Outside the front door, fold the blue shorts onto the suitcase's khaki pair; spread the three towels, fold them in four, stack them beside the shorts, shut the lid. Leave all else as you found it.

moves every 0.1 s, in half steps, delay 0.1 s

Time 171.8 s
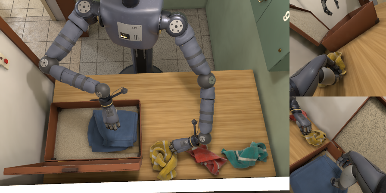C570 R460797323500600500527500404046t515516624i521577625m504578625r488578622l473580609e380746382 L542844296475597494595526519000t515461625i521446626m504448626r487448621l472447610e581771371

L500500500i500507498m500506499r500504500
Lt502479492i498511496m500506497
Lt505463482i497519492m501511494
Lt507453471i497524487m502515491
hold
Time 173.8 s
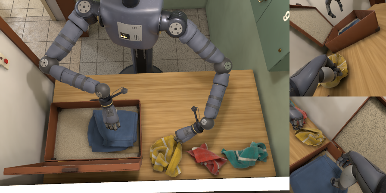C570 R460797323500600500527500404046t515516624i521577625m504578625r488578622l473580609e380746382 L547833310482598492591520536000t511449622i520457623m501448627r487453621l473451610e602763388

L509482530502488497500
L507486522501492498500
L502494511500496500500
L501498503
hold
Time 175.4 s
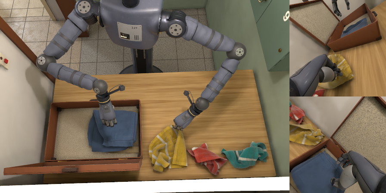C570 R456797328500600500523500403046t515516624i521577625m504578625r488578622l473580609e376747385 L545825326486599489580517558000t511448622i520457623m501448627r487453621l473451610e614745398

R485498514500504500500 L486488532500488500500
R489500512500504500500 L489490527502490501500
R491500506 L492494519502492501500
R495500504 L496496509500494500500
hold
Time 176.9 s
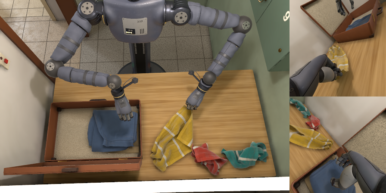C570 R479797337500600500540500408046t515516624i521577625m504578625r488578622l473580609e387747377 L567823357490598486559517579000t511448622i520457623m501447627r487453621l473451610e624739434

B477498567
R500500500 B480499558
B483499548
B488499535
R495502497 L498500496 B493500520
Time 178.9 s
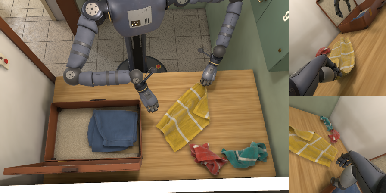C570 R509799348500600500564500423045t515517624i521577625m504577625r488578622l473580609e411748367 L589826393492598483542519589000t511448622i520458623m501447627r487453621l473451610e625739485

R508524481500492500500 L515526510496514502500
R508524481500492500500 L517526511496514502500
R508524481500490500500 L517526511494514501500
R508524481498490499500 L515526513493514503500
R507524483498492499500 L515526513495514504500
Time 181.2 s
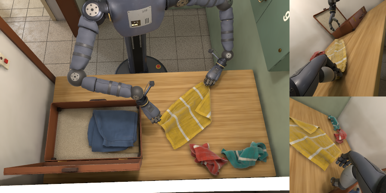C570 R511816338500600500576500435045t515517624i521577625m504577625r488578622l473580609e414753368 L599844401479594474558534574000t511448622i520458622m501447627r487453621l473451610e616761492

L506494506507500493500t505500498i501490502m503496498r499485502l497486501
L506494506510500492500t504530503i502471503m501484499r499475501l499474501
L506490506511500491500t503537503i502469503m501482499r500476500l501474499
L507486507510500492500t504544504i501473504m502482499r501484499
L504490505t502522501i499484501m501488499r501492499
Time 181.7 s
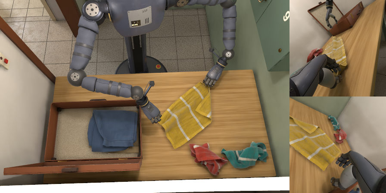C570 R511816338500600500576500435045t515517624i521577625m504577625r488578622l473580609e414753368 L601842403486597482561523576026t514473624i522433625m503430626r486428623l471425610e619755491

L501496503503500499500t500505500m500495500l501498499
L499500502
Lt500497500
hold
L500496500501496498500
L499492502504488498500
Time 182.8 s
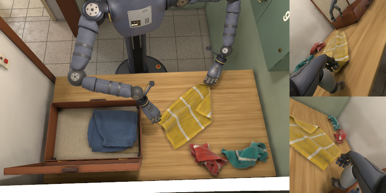C570 R511816338500600500576500435045t515517624i521577625m504577625r488578622l473580609e414753368 L601837404493599489546513588045t515483624i521423625m504423626r487423622l473421609e623742490

L499482502507480497500
L498486503506484499500
L497486505507484497500
L496484502507480497500
L498482503509476497500
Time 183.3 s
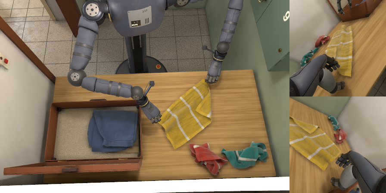C570 R511816338500600500576500435045t515517624i521577625m504577625r488578622l473580609e414753368 L601832406497600495529505595045t515483624i521423625m504423626r487423622l473421609e625734489

L498482503508472496500
L499480502504468498500
L496480502502468501500
L496480502500468500500
L494482501500466500500
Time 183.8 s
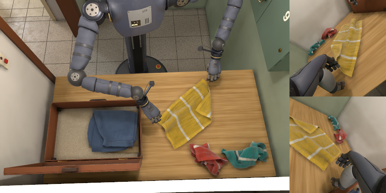C570 R511816338500600500576500435045t515517624i521577625m504577625r488578622l473580609e414753368 L600827407500600500504500600045t515483624i521423625m504423626r487423622l473421609e625730490

L493482503500466500500
L493480503500468500500
L494480501500468500500
L496484502500472500500
L496488502500480500500
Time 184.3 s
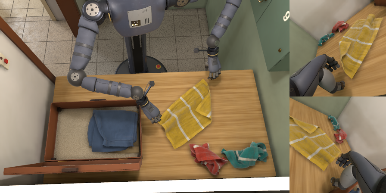C570 R511816338500600500576500435045t515517624i521577625m504577625r488578622l473580609e414753368 L599822407500600500473500596045t515483624i521423625m504423626r487423622l473421609e625729490

L497492501500488500500
hold
hold
R500502500i500499500m500499500r500499500 L500502500500500500500t500499500i500501500m500501500r500501500l500502500
R507508500500502500500t500504500i500498500r500496500l500496500 L499508497500496500500t500496500i500502500m500502500r500503500l500503500
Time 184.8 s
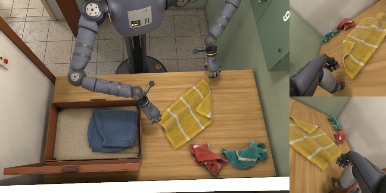C570 R511816338500600500576500435045t515517624i521577625m504577625r488578622l473580609e414753368 L598820407500600500464500593045t515483624i521423625m504423626r487423622l473421609e625730490

R514518500498504499500t501518497i500490499m500495499 L498516492500490500500t501482497i500510499m500505499
R523528498499506497500t500504500i500497500m500498500 L500526486500486500500t500495500i500503500m500502500
R529538496501508498500t501517496i500490498m500493499e533520501 L500532483500482500500t501483496i500510498m500506498
R532540495500508500500t500492501i500502500m500500501 L499534480499480497500t499508501i500497500m500500501
R532540495498508499500m500501500 L499536480499480497500
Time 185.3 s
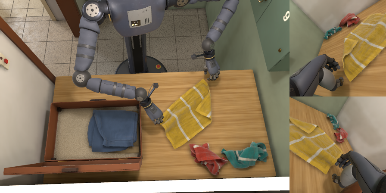C570 R517823337501600500573499431024t515531622i521568624m504571625r488574622l472576609e420757368 L598826404500600500453500588024t516469622i521432624m504428624r487426622l473424609e624740489

R531542497498508499500i500505501 L499536480498480499500t499511502m500498501
R528540497498508499500m500501500 L498534482498480499500
R528538497498508499500 L498532482500480500500
R526534498498508499500 L498532484500482500500
R520530499 L500528490498488499500
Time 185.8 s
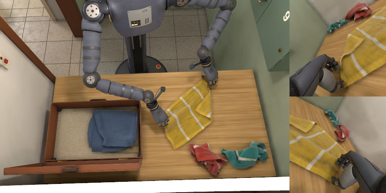C570 R525834336501600499567498426038t515520624i521573625m504574625r488574622l472576609e430764370 L598836399501600499437501578038t515479624i521427625m504427625r487426622l473424609e619758486

R511526498500502500500 L499522494
R504524498500502500500 L499518497
R502520501 L500518500
R500518500 L500516500
R500518500 L500516500
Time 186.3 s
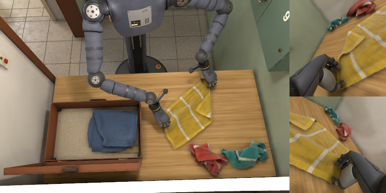C570 R527841336501600499566498425038t515520624i521573625m504574625r488574622l472576609e435768372 L598842397501600499434502575038t515479624i521427625m504427625r487426622l473424609e616764485

R500518500 L500516500
R500518500e506502502 L499516502
R500514500 L499512502
R500510500 L500508500
L498504499
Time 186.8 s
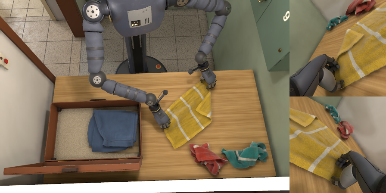C570 R528845336502600499566498425038t515520624i521573625m504574625r488574622l472576609e437770373 L598845397501600499434502575038t515479624i521427625m504427625r487426622l473424609e614766484

hold
hold
Rt500500501
Li500500501
Lt501500501
hold
R498504499t499499500
L500504500t502501500m501499500
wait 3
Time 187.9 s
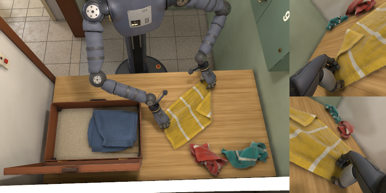C570 R527846336502600499566498425037t515521625i521573625m504574625r488574622l472576609e437770373 L598845397501600498434502575038t515480625i521427626m505426625r487426622l473424609e614767484

Rt500506500i500496500m500495500r500495500l500495500 Lt500495500i500507500m500505500r500506500l500506500
hold
Ri500496500m500495500r500495500 Lt500495500i500508499m499505500r500506500
Rt500506500i500496500m500495500r500495500l500495500 Lt500495500i500508499m499505500r500506500l500505500
Rt500505500i500496500m500495500r500495500l500495500 Lt500495500i500507500m500505500r500506500l500505500
Rt500506500i500496500m500495500r500495500l500495500 Lt500495500i500505500m500505500r500506500l500505500
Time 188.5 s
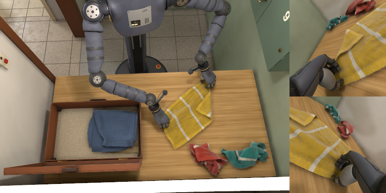C570 R527845336502600499566498425025t515527625i521568625m504567625r488567622l472569609e437770373 L598845397501600498434502575025t515475625i521437625m504433625r487434622l472431609e614767484

Rt500506500i500495500m500495500r500495500l500495500 Lt500494500i500506500m500505500r500506500l500505500
Rt500506499i500495500m500495500r500495500l500495500 Lt500494500i500507500m500505500r500506500l500505500
Rt500506499i500495500m500495500r500495500l500494500 Lt500494500m500505500r500506500l500505500
Rt500506500i500495500m500495500r500495500l500494500 Lt500494500i500507500m500505500r500506500l500505500
Ri500495500m500494500r500495500l500494500 Lt500493500i500508499m500505500r500506500l500505500
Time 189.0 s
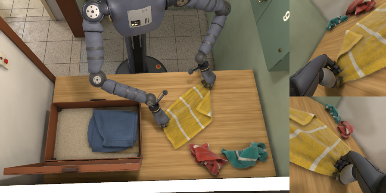C570 R527845336502600499566498425012t515534624i521562626m504560626r488559622l472561609e437770373 L598845397501600498434502575010t515468625i521444626m504440625r487444622l472439609e614767484

Rt500505500i500494500m500494500r500495500l500494500 Lt500493499i500509498m500505500r500506500l500505500
Rt500503499i500493499m500493499r500494500l501494500 Lt500492499m500506500r500506499l500505500
R500504500i500491499m500493499r500494500l501494500 Lt500496499i499504499m500506500r500505499l500505500
Ri500497499m500492499r500494500l501495500 Lm500506499l500505500
Rm501492499r500495500 Lm500507499l500505500
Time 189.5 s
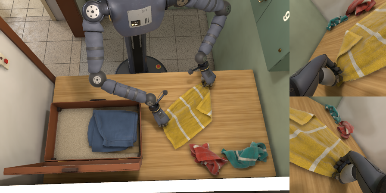C570 R527845336502600499566498425009t515532626i521558627m503554627r488551622l473552610e437770373 L598845397501600498434502575003t514466626i521448626m504447626r487452621l472447609e614767484

Rt501513496i499491497m501495497 Lt502485496i499508497m500503498
Rt503530489i498482494m501492495 Lt504468487i498517493m501507496
Rt505544477i498474488m501489492 Lt507454475i497525487m501511492
Rt506543474i498474487m501487492 Lt507451471i496527486m501513492
Ri499473486 Li494525487
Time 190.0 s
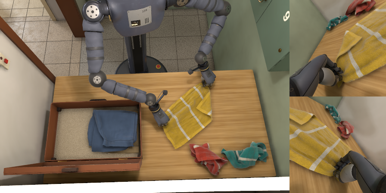C570 R527845336502600499566498425000t516539624i520555626m504551626r488547622l473549610e437770373 L598845397501600498434502575000t513463625i523450626m501449625r487453621l472451609e614767484

Li495526486
Rt505541474
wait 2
R500500500 L501500503
R500494500 L501494503502500501500
R501488498502500501500 L502488501
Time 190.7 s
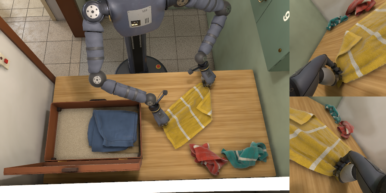C570 R527845336502600499566498425000t517540624i521555626m505552626r488547622l473549610e437770373 L598845397501600499434502575000t513462625i522450626m508449625r487453621l472451609e614767484

R502482497 L501482498502500501500
R504476493 L505476496
R506470492 L508470491
R509466490497502498500 L515466486497502498500
R512462486495502497500 L517462482495502497500
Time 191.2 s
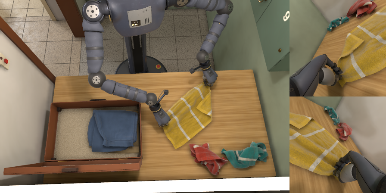C570 R528839334501600499566498425000t517540624i521555626m505552626r488547622l473549610e436768372 L599839396501600499434501575000t513462625i522450626m508449625r487453621l472451609e616764484

R515460486495502497500 L520460482496502495500
R516458484496502495500e505480489 L518460481496502495500
R514460483496502495500 L519460479495502497500
R514460483495502497500 L522458478493502496500
R515460486495502497500 L521460480495502497500e512476493
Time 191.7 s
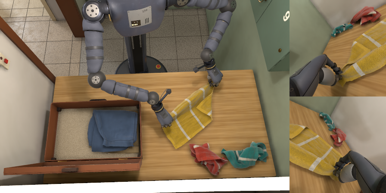C570 R532828330505600494564492424000t517540624i521555626m505552626r488547622l473549610e437764369 L605828391505600495436507576000t513462625i522450626m508449625r487453621l472451609e619759483

R516458484495502497500 L520460482495502497500
R514460483495502497500 L520460482495502497500
R513460485495502497500t505541475 L518460481495502497500
R513460485496502495500 L521458480494502494500
R514460483496502495500 L521458480494502494500
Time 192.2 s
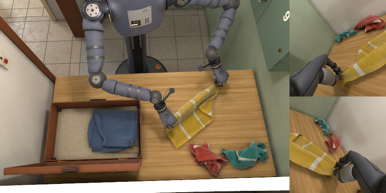C570 R537817325508599490562487423000t517540624i521555626m505552626r488547622l473549610e439760368 L610817385508599490438513577000t513462625i522450626m508449625r487453621l472451609e621753482

R514460483495502497500 L522460478495502497500
R515460481493502496500e511480491 L523462477495502497500
R518462481493504496500 L524462475495502497500
R519462479495504497500 L525462474495502497500
R519464479495504497500 L527462470493504496500
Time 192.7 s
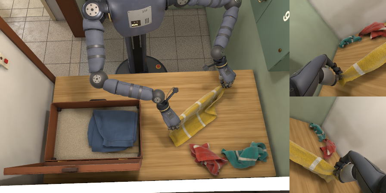C570 R541807320512598485560481422000t517540624i521555626m505552626r488547622l473549610e442756366 L616807379511598485440519578000t513462625i522450626m508449625r487453621l472451609e622750481

R519464479493504496500 L528464469493504496500
R522462478493504496500 L530464470493504496500
R520462477493504496500 L529464471493504496500
R520464477495502497500 L527464470493504496500
R520464477495502497500 L528462469494502494500
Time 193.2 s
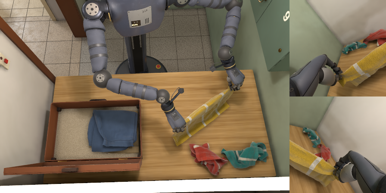C570 R547797314515597479556474422000t517540624i521556626m505552626r488547622l473549610e447752365 L624797370514597479443525578000t513462625i522450626m508449625r487453621l472451609e623749479

R520462477493504496500 L528462469494502494500
R519464479493504496500 L529464471495504497500
R519464479493504496500e521478497 L529464471495504497500
R521464480493504496500 L527464470493504496500
R515470481 L523470477
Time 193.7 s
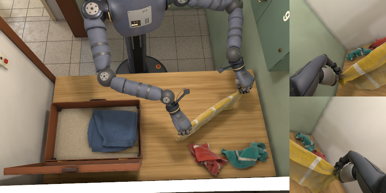C570 R553787308518595473553468421000t517541623i521556626m505552626r488547622l473549610e453748365 L632787361518595474447531579000t513462625i522450626m508449625r487453621l472451609e623749474

R511478488497502498500 L516480484497502498500
R504488493 L508488491
L501496498498500499500
hold
hold
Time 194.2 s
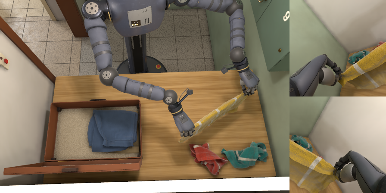C570 R555783306519594471552466421000t517541623i521556626m505552626r488547622l473549610e456745365 L635783358519594472448534579000t513462625i522450626m508449625r487453621l472451609e623750472

hold
hold
hold
hold
hold
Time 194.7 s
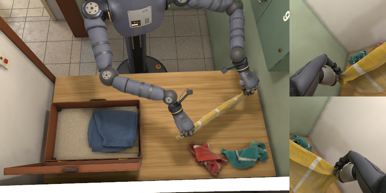C570 R555783306519594471552466421000t517541623i521556626m505552626r488547622l473549610e456745365 L635783358519594472448534579000t513462625i522450626m508449625r487453621l472451609e623750472

hold
hold
hold
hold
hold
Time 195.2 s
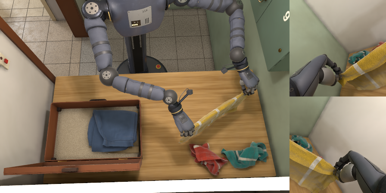C570 R555783306519594471552466421000t517541623i521556626m505552626r488547622l473549610e456745365 L635783358519594472448534579000t513462625i522450626m508449625r487453621l472451609e623750472

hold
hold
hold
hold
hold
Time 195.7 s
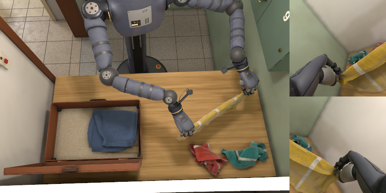C570 R555783306519594471552466421000t517541623i521556626m505552626r488547622l473549610e456745365 L635783358519594472448534579000t513462625i522450626m508449625r487453621l472451609e623750472

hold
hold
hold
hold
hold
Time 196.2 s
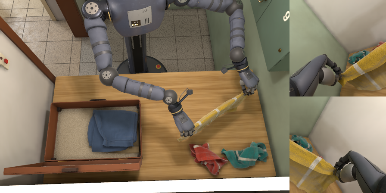C570 R555783306519594471552466421000t517541623i521556626m505552626r488547622l473549610e456745365 L635783358519594472448534579000t513462625i522450626m508449625r487453621l472451609e623750472

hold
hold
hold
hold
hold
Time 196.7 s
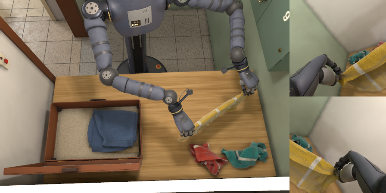C570 R555783306519594471552466421000t517541623i521556626m505552626r488547622l473549610e456745365 L635783358519594472448534579000t513462625i522450626m508449625r487453621l472451609e623750472

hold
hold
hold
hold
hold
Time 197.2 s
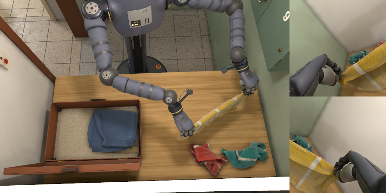C570 R555783306519594471552466421000t517541623i521556626m505552626r488547622l473549610e456745365 L635783358519594472448534579000t513462625i522450626m508449625r487453621l472451609e623750472

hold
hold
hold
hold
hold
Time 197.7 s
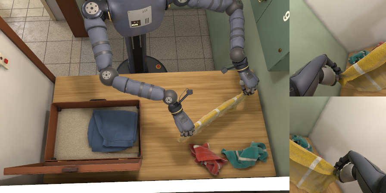C570 R555783306519594471552466421000t517541623i521556626m505552626r488547622l473549610e456745365 L635783358519594472448534579000t513462625i522450626m508449625r487453621l472451609e623750472

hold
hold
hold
R499510502 L501508503
R498520503503500499500 L501520503502500501500
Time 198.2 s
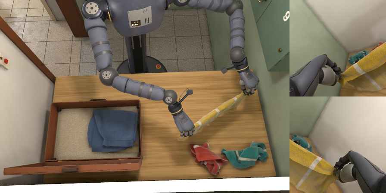C570 R555783306519594471552466421000t517541623i521556626m505552626r488547622l473549610e456745365 L635783358519594472448534579000t513462625i522449626m508449625r487453621l472451609e623750472

R498532503 L498532503
R495538504503500502500 L497540505503500502500
R494542508 L495542511503500502500
R491540513503500502500 L493538514503500502500e500498507
R488536518505500503500 L489534519505500503500
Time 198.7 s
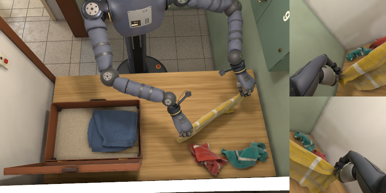C570 R554793307518595474552468421000t517541623i521556626m505552626r488547622l473549610e456750366 L634793360517595474448531579000t513462625i522449626m508449625r487453621l472451609e622752473

R484530523507500504500 L487528523507500504500
R482528527507500504500 L482530527508500503500
R481526528507500504500 L481528528507500504500
R481528528507500504500e482506498 L483526529507500504500
R481528528508500506500 L483524529507500504500
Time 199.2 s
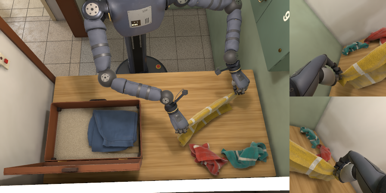C570 R550801314514597479553475419000t517540624i521556626m505552626r488547622l473549610e453754367 L630801367513597480446524581000t513462625i522450626m508449625r487453621l472451609e623751476

R481526528507500504500 L482528531507500504500
R482528531507500504500 L483528529507502504500
R481526528507500504500 L482526531507502504500
R481526528508500506500 L482526531507500504500
R480526530508502506500 L482526531508500506500
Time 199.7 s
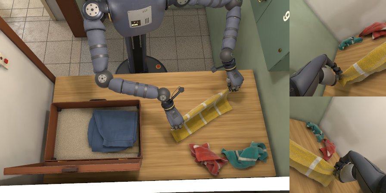C570 R545809322510598485554482418000t517540624i521555626m505552626r488547622l473549610e448757367 L625809375509598485446517582000t513462625i522450626m508449625r487453621l472451609e623749480

R482524531507500504500 L482524531509500504500
R480522530508500506500 L480522530509500504500
R479522531510500507500 L479522531508500506500
R479520531508500506500 L480520533508500506500
R479520531508500506500e486504500 L480520533508500506500
